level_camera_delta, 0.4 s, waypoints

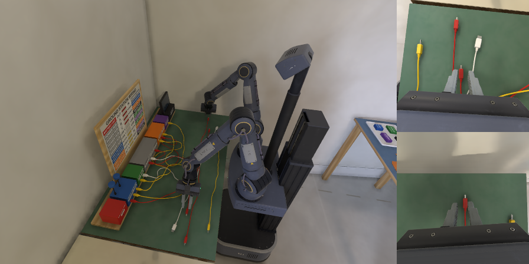R 109 931 1312, 3 91 42, 100 0 -8, 22. L -22 932 547, -8 91 -42, -98 0 18, 22. Base. Camera 988, 2 65 76, 100 -4 0

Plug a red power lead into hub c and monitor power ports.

R506512508500507500500 L504510500501493500500 B500500500
